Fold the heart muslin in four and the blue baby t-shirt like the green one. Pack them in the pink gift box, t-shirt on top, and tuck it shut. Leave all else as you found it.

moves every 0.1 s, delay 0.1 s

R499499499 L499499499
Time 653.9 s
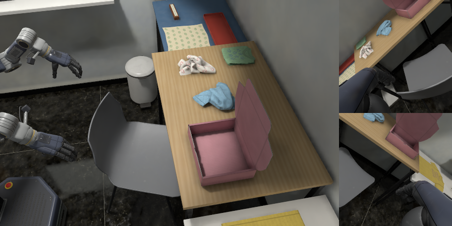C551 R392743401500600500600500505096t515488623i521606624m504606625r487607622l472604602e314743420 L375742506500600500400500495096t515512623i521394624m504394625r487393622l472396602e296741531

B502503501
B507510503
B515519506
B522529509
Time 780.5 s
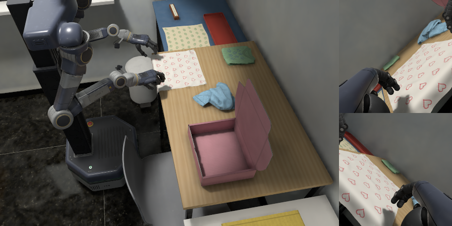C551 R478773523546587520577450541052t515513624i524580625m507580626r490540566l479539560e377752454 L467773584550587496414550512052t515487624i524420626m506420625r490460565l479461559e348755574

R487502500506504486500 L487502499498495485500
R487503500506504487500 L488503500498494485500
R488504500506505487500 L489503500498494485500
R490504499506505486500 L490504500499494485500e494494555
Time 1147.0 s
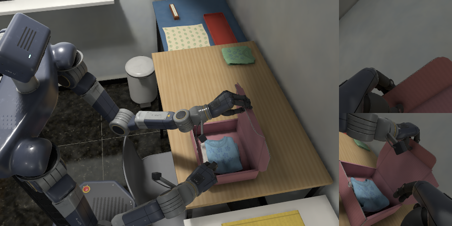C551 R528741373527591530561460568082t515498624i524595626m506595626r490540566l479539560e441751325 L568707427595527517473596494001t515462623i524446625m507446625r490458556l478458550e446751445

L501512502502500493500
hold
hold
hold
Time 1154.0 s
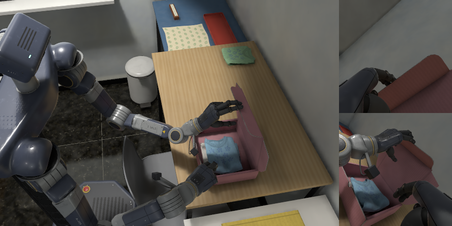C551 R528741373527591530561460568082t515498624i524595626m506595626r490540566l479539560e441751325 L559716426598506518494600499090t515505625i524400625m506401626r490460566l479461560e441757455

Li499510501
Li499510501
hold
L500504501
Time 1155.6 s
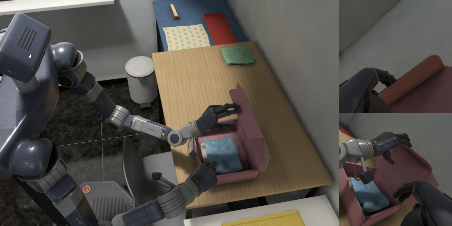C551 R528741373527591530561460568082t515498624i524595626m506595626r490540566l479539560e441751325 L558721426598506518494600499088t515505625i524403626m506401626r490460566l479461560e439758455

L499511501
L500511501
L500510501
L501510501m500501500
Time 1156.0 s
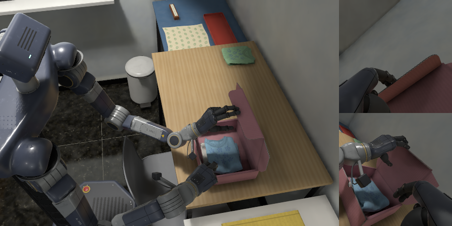C551 R528741373527591530561460568082t515498624i524595626m506595626r490540566l479539560e441751325 L558724426598506518494600499089t515505625i524402626m506400625r490460566l479461560e438758455

L501507501
hold
Lm500502500
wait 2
L500497501i500505501
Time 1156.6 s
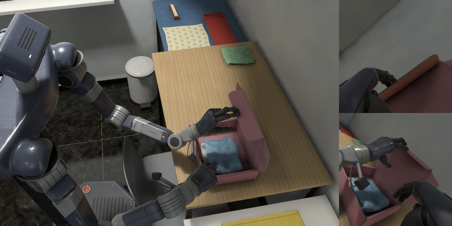C551 R528741373527591530561460568082t515498624i524595626m506595626r490540566l479539560e441751325 L558726426598506518494600499089t515505625i524402626m506401625r490460566l479461560e438758456

L499490501i500505501
L499485501i500505500
L499483501i500504500
L497483500
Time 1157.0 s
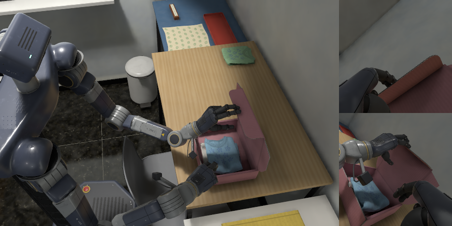C551 R528741373527592530561460568082t515498624i524595626m506595626r490540566l479539560e441751325 L558721426598507518493600499087t515505625i524404626m506402625r490460566l479461560e439758455

L495484500m500499500
L487486499i500501500
L478489498i500499500
R502498499503501501500 L479494502497501501500
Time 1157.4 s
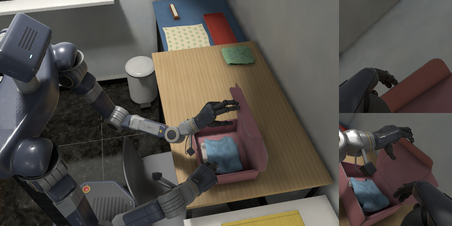C551 R528741373527592530561460568082t515498624i524595626m506595626r490540566l479539560e441751325 L555715425598507518493600499087t515505625i524406626m506402625r490460566l479461560e438758455

R506496498506502503500 L487497508493503503500i500497500
R511495497508504505500 L491499514490505505500i500497500
R515495496510505506500 L490501518488507506500
R516494496512505507500 L490501520487507506500
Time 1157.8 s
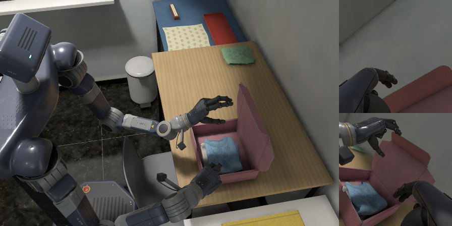C551 R532740372523590538566457561082t515498624i524595626m506595626r490540566l479539560e443750325 L549714428598514511487598488088t515505625i524402626m506401625r490460566l479461560e431762455

R515494496512505507500 L491501521486507507500
R515494496512505506500 L492501522486507507500
R515494495512506506500 L493502523487507507500
R515495495511506507500 L495502524487507507500
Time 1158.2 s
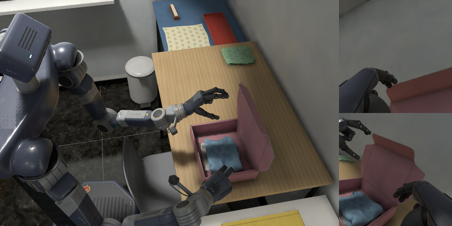C551 R539737371517584552575455548082t515498624i524595626m506595626r490540566l479539560e447748325 L545716437597525496475592470089t515505625i524402626m506401625r490460566l479461560e425764456

R515495495511505507500 L496502524486507506500
R515495496512505507500 L497503524486507506500
R515494496512506507500 L498504524486507507500
R515495496512506507500 L498503524486507507500
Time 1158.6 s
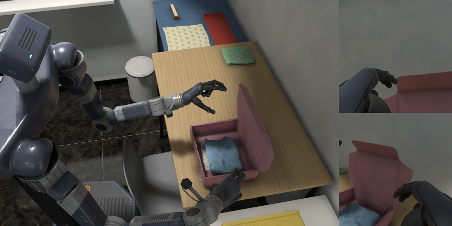C551 R546735369512575565584457534082t515498624i524595626m506595626r490540566l479539560e450745326 L544717446593531480463582456089t515505625i524402626m506401625r490460566l479461560e422765459

R516495496512505506500 L498503524486508507500
R516495497511505506500 L498504524486508507500
R516495497511506507500e509492500 L498504524486508507500
R517495499512505507500 L499504524486508507500
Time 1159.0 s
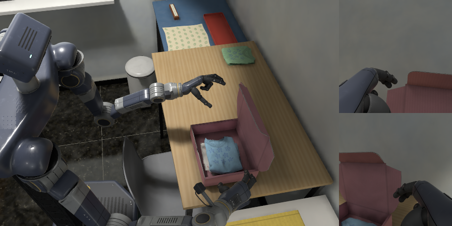C551 R553733368511564576590462519082t515498624i524595626m506595626r490540566l479539560e454743327 L543719456586534463450567445089t515505625i524402626m506401625r490460566l479461560e422765466

R518496499512505507500 L500504523486507507500
R518495500512506507500 L503504522486507507500
R518495501512506507500 L505504521486508507500
R520496501511506506500 L507505521486508507500
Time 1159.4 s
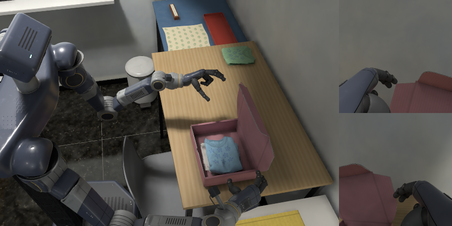C551 R562730368511550586595470505082t515498624i524595626m506595626r490540566l479539560e458739329 L544721466578533447438549439089t515505625i524402626m506401625r490460566l479461560e423764474

R521497502511505506500 L510504520486507507500
R522497504512505507500 L515504518486507507500
R523497505512506507500 L519505516486507507500
R524497506511506507500 L524505515487507507500
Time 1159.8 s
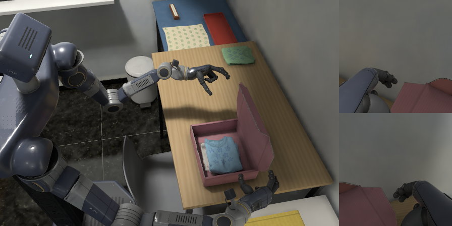C551 R572729370513535593598481494082t515498624i524595626m506595626r490540566l479539560e464735332 L549723474568528432427529438089t515505625i524402626m506401625r490460566l479461560e428760482

R524496507511505507500 L529504513487507506500
R524496507512505507500 L533504511486507506500
R524497506512506507500 L535505510486507507500
R519498505509505505500 L527503508490505506500
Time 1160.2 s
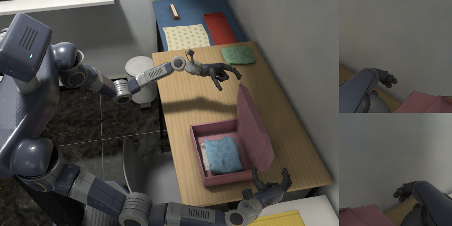C551 R583727373517520596599494484082t515498624i524595626m506595626r490540566l479539560e471726338 L562726479557519420418509443089t515505625i524402626m506401625r490460566l479461560e439752489

R511498504505503503500 L517502505494503503500
R503498502503502502500 L507500502496501501500
L501499500
L498499499500500500500
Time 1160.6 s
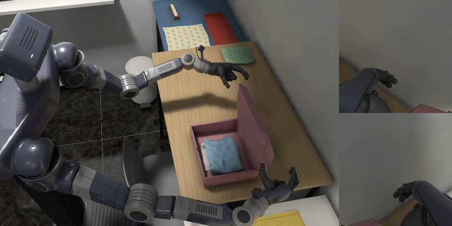C551 R589727374520513597598501479082t515498624i524595626m506595626r490540566l479539560e475718341 L569726481553513416415500447089t515505625i524402626m506401625r490460566l479461560e447745491

R497499500
L499499500
Li500499500
Lt500502500i499497500m500498500r500501509l501501503
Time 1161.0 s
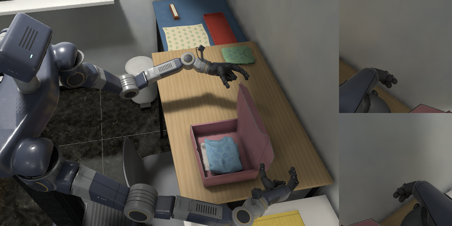C551 R589727374520514597598501479082t515498624i524595626m506595626r490540566l479539560e475718342 L569726481553513416415500447089t515505625i524402626m506401625r490460566l479461560e447745491

Lt500505499i498495499m499495500r499492535l501501520
Lt500506499i497495499m498493500r497467552l498482543
Lt500505499i498496499r498441543l493447542
Lr499447520l492436520
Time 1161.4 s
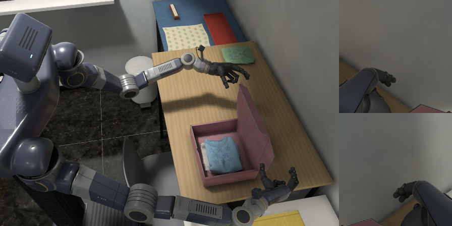C551 R589726374520514597598500479082t515498624i524595626m506595626r490540566l479539560e475718342 L569726481553514416415500447096t515511624i521395625m505395626r488442613l478455595e447745491

Lr501465502l494454499
Lr500484498l499481494
Ll500494497
hold
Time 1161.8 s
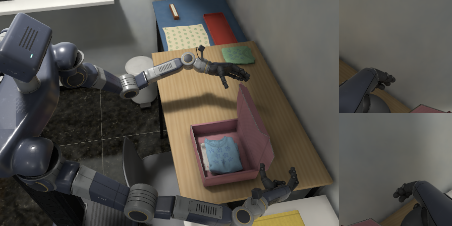C551 R589727374520514597598500479082t515498624i524595626m506595626r490540566l479539560e475718342 L569726481553514416415500447096t515512623i521395624m504394626r488395622l471397603e447745491

hold
Rt500499500i499501500m500501500
Rt500496500i499505500m499503500r500497509l500500502
Rt500492500i498507500m499507500r499505534l501499522
Rt500491499i498508499m498509500r497536553l498520545
Rm498508500r499564543l492554542
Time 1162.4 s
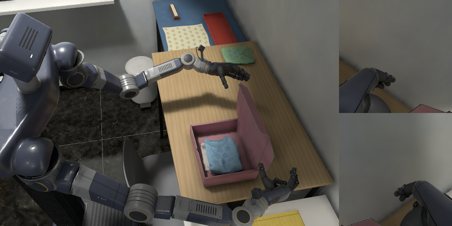C551 R589727374520514597598500479094t515492624i522602625m505600626r488539590l480536574e475718342 L569726481553514416415500447096t515512623i521395624m504394626r487393622l471396603e447745491

Rr499555520l492560521
Rr498532502l495544498
Rr499513498l500517494
Rl501508496
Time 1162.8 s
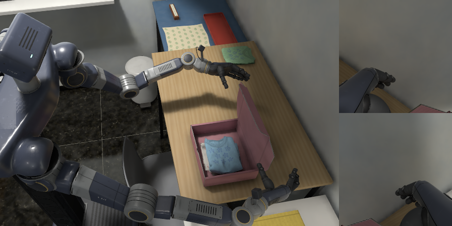C551 R589727374520514597598500479096t515488623i521604625m504606626r488602623l471600605e475718342 L569726481553514416415500447096t515512623i521395624m504394626r487393622l471396603e447745491

hold
hold
Rr500501500
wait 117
R496498503500500499500t500511502i500493501m500493500r500493500l500495503 L499499497t500488502i500507501m500506500r500507500l501505503
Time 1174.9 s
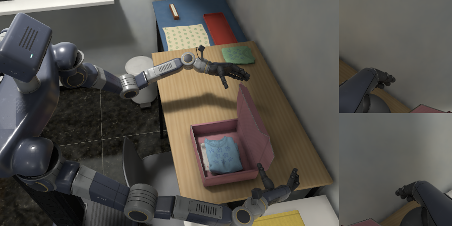C551 R589727374520514597598500479096t515488623i521604625m504606626r488607622l472604602e475718342 L569726481553514416415500447096t515512623i521395624m504394626r487393622l471396603e447745491

R496498507500500498500t500516502i500488501m500488500r500488500l500491505 L499499493500499499500t500483502i500512501m500511500r500512500l501509505
R496499510500500498500t500514501r500488500l500491505 L500499490501499498500t500485501i500511500m500511500r500512500l501509504
R495498511500501498500t500510499i500494498m500489499r500489500l500490504 L500498488501500498500t500489500i500506499m500511500r500512500l500510504
R495498512500501498500t500508500i500493499m500489500r500488500l500489503 L500498487501500498500t500490500i500508499m500512500r500512500l500512502
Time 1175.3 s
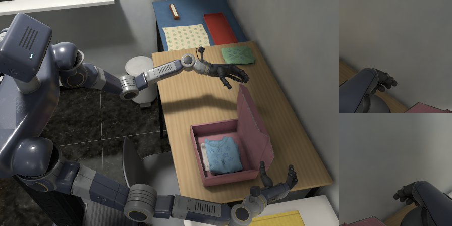C551 R588726377521513597598498479077t515502625i521592627m504596626r488596622l472596606e474721343 L570726479554513417416502446076t515497625i521407626m504404625r487404622l473405607e447745490

R495498512500501497500t500512500i500490500m500488500r500488500l500487501 L500499488501499498500t500487500i500511500m500512500r500512500l499512501
R495498512500501497500t500512500i500488500m500488500r500488500 L500499488501499497500t500488500i500511500m500512500r500512500l500509499
R495499512500501498500t500510500i500489500m500488500r500488500l500495498 L500498487500499497500t500490500i500512500m500512500r500512500l500509499
R496498512500500497500t500509500i500488500m500488500r500488500l500492499 L500498488500499498500t500491500i500512500m500512500r500512500l500511500
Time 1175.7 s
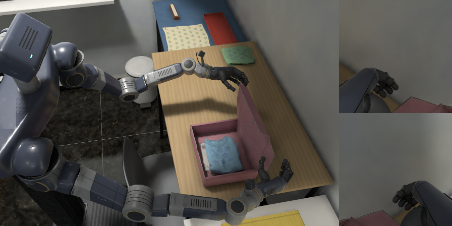C551 R587726382523513597597495478052t515515625i521582626m504582626r488581622l473579610e472727345 L570726473555513417416505446050t515483625i521418626m504418626r487419622l472421609e447747487

R496498511500500497500t500509500i500488500m500488500r500488500l500488500 L500498488501499498500t500491500i500513500m500512500r500512500l500512500
R496498511501501498500t500510500i500487500m500487500r500488500l500488500 L501498488501499497500t500489500i500513500m500513500r500512500l500510500
R495498512501501498500t500510500i500494500m500494500r500494500l500495500e497506503 L501499487t501495498i500504499m500502499r500505500l500503500
R495498512500501497500t500505500i500494500m500495500r500495500l500495500 L500499488500500498500t502481494i500510497m500505498r500504500l500503500
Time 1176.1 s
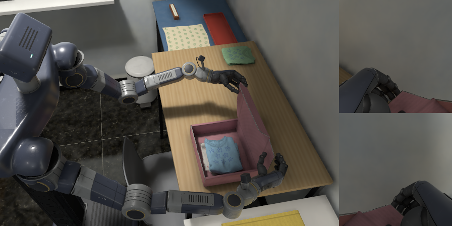C551 R586726387524511596597492477025t515526625i521567626m504566626r488566622l472568609e471730347 L571726468556511418417509444023t515472625i521434626m504434626r487435622l472434609e447748485

R496498511i500499500m500499500 L500498488501500497500t500498499i500502499m500501499
R497499509500500498500t501507498i500493499m500495499 L500498491501499498500t501486496i500509498m500506499
R498499505t500502500i500498500m500499500 L499498494t503477489i499514495m500508497
Rm500499500 Lt504468482i499518492m500510496
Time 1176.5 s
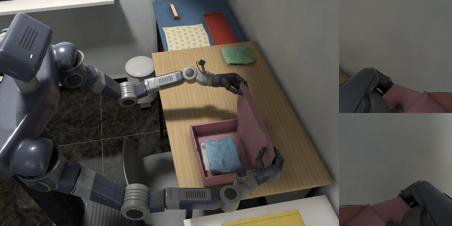C551 R585725392525511596596488476014t515532624i521561626m504561625r488561622l472563609e469733349 L572725464557511419418512444007t516462622i521441624m504438624r487438622l472437609e447749482

L499499499500500499500t503478489i499515494m500506498r500504500l500503500
R497498500i500501500 Lt502487494i500513495m500504499r500505500l500505500
Lt501494498i501508498m500502500
Lt501498499i501506498m500501500l501501500
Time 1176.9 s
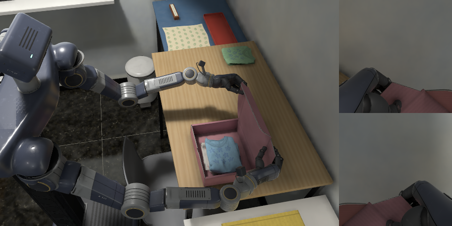C551 R585725393525510596596488476012t515533625i521560626m504560625r488561622l472563609e469733349 L572725463557510419418512444000t516455620i520443624m504442623r487442622l472439609e447749482

Lt500501500i500503499m500499500l501501500
Lt499503502i500501500m500499501l500501500
R498499499 L498498499t499505502m500498501l499500500
R497499499 L498498498t499503502i500502500m500499501r500502500
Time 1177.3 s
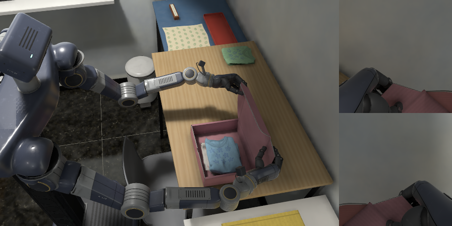C551 R585725393525510596596488476012t515533625i521561626m504560625r488561622l472563609e469733349 L572725463557510419418512444002t516459622i521443624m504442624r487443622l472440610e447749482

Lt500502501i500501500r500503500
Lt500502501i500500501l501502500
Lm500501500
Lt500502500i500497500m500499500r500494499l501497500
Lt500502500
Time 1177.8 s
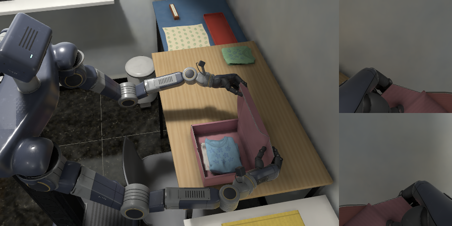C551 R585725392525511596596488476012t515533625i521561626m504560625r488561622l472563609e469733349 L572725463557510419418512444006t515463624i521443625m504441625r487445622l473441610e447749482

hold
Lt500503501i500498501m500499501
hold
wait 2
R497499499500505500500 L497499499500495500500
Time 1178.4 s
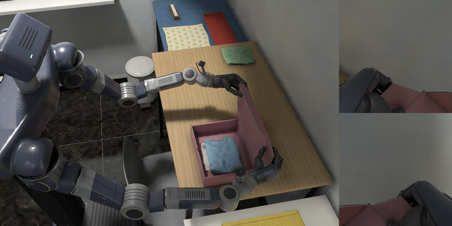C551 R585725392525510596596488476012t515533625i521561626m504560625r488561622l472563609e469733349 L572725463557510419418512444013t515467624i521439626m504439626r487439621l473437610e447749482

R496499499500510500500 L496499499500490500500
R495499499500513500500 L495498498500488500500
R494499500500514500500 L495498497500487500500
R494500500500514500500 L495498496500486500500
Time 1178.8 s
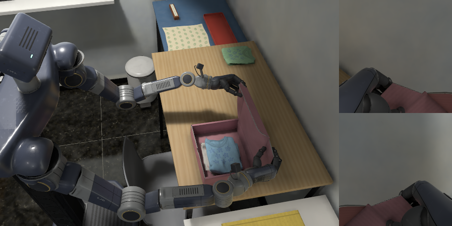C551 R584725392537511592593488464013t515533625i521561626m504560625r488561622l472563609e465739349 L572725463567511426425512434013t515467624i521439626m504439626r487439621l473437610e444752479

R495499501500514500500t500501499 L496498497500486500500l499500499
R495498502501513500500 L496499497500487500500
R495497503501511499500 L496500497500488500500
R495498503500512499500i500499499 L496499497500487500500
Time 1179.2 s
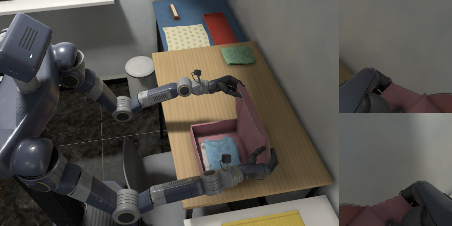C551 R583725392555511583584488446014t515532625i521561626m504560625r488561622l472563609e459746350 L571725462580510441440512421013t515468625i521439626m504439626r487439621l472437609e443756464

R495498503500514500500i500498499 L497500497500486500500
R496501502500511501500t500503500 L497500497500490500500i500502499l501501500
Rt500503499 L498500498500495500500
R499501501t500504499 Lt500498500
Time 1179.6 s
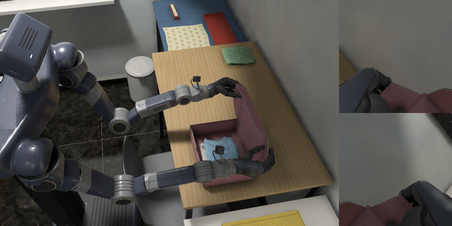C551 R582725392568510573573488433014t515531625i521561625m504560625r488561622l472564609e454749367 L570725462589510455454512412014t515468625i521438626m504439626r487439621l472436609e442755448

hold
Ri499498500
Rt500504499l501499500 L499499499t501498499
Ri500497500 Lt501497499i499502500
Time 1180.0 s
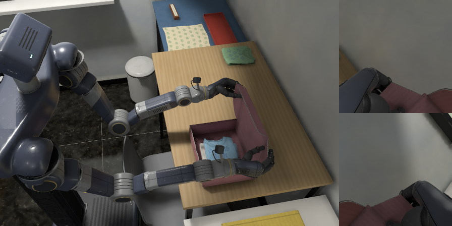C551 R582725392569510572573488433014t515532624i521562625m504560625r488561622l472564609e454749368 L570725462589510457456512411014t515468625i521439625m504439626r487439621l472436609e442755447

Ll500501501e502500504
Rt501505500 Le501501510
Li500503499l500502500e501501511
Rt501505499i500496499 Li500504499e501501511
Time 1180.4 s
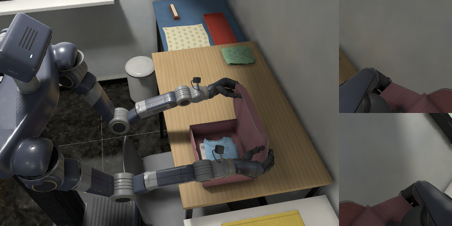C551 R582725392569510572573488433014t515532625i521561626m504560625r488561622l473563609e454749368 L570725462590510457456512411014t515468624i520438626m504439626r487439621l472436610e441756449

R499499501500502500500t501505499l500499499 L499500499500498500500e501500506
R498498502500508500500 L498499498500493500500l501502500e501498489
R496497502500513499500 L497499497500488500500i501503499
R495499502500514500500 L496499496500486500500t500496499
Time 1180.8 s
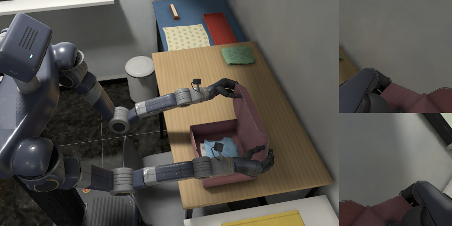C551 R582725392574510567568488427013t515533625i521560625m504560625r488561622l473562608e453749374 L570725462592510463461512409014t515468625i520440625m504439626r487439621l472437610e441756451

R496500502500514500500t501505498 L496499495500486500500t500496499i501502500l501501499
R496501503500514500500i500498500l500500501 L497499496500486500500i500501500
R496502503500513501500t501506498l500501501 L497499497500487500500t500496499
R496501503499511501500 L497499498500489500500t500495499
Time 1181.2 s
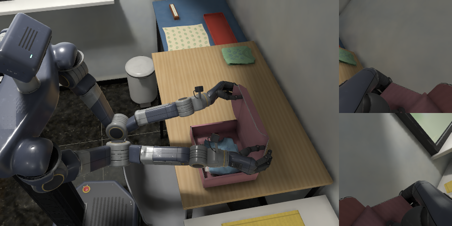C551 R581724392585509551552488415013t515532624i521560626m504560625r488561622l473563609e448738398 L569725461598510481480512403014t516468624i522440625m504439626r487439621l473438609e441753439

R496501505499509501500 L498499498500490500500
R496501505500507501500e505451522 L498499498500492500500
R497501504500505500500 L498498497500495500500t499495499l499500500
R498500502500503500500 L498498498500497500500i499501500
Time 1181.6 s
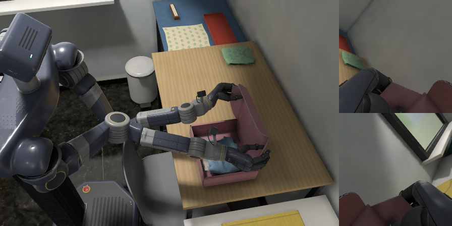C551 R581725393591510541542488410011t515534624i521561626m504560625r488561622l473563609e448718413 L569725461599510493492512401013t515467624i521440625m504439626r487439621l473437609e443751436

Ri499497499 L499499498
hold
L499499499
Rt500497500i500503499m500505500r500505500l500505500 Lt500501499i500497500m500495500r500495500l500496500
Rt500486500i500513499m500513500r500510500l500510500 L499499499500500500500t500512500i500487500m500487500r500487500l500489500
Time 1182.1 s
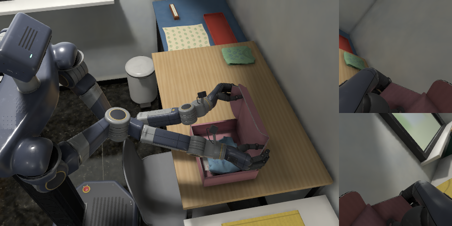C551 R581725393591511539541488409010t515535624i520560625m504560625r488561622l473563609e449713414 L568725461599510495494512401012t515466624i520439626m504439626r487439621l472437609e443751436

R499500500501500500500t500475500i500524499m500521500r500516500l500517500 Lt501523499i500479499m500482500r500480500l501477500
R499500500501499500500t500470500i500532498m500525500r500521500l500521500 L499500499499501499500t501533499i500470498m500479500r500475500l501472497
R499500499501499499500t501468499i500533498m500526500r500527500l500525496 Lt501538497i500463495m500476500r501479501l501471492
R499499498501499499500t500471497i501524499m500525499r500526500l500523491 L499500501499501500500t501533496i500462492m500474500r500475500l500481492
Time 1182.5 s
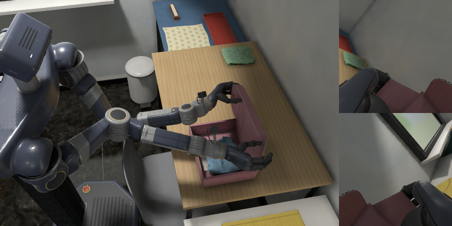C551 R581725394591511540541489410055t515513624i520584624m504581626r488578622l472583610e449714414 L569725460599510494493511401054t515488624i521416625m504421626r487419622l473414609e443751436

R499499498502499500500t500484498i501511500r500520499l501514493 L499499500499501500500t500514498i500486498m500481499l499491496
R499500498t499494500i500501501r500510499l499508496 L499499500499501499500t499501500i500503502r500489499
R499500499501499500500i500498501m500502500 L499500500499501499500t499495502i500510505
R499500499501499499500t500501501r500501500 L500500501499501499500m500499500
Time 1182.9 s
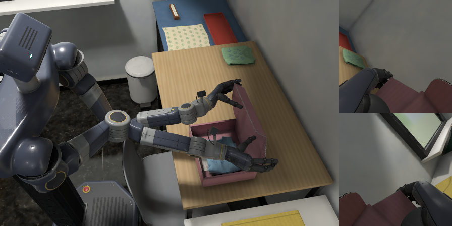C551 R581725393590509542543490410096t515486622i521607624m504606625r488606622l473602603e448716413 L569725460599509492491510401096t515516621i521388621m504395625r487394622l472395602e443751436

R499500499501499499500 L500500501499502499500
R499500500501498500500
R499500500502498500500 L498499500499501500500
R499499499 L499499500499501500500
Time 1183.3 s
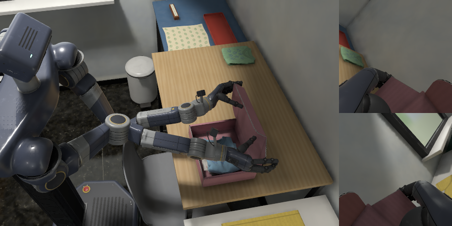C551 R581726394589508544545491411096t515487623i521606624m504606625r488607622l472605602e448720412 L569726460599508490489509401096t515512623i521394624m504394625r488393622l472395602e443751437

R499500499501499500500 L499500500499501499500
L499500500499501499500
R499499499
hold
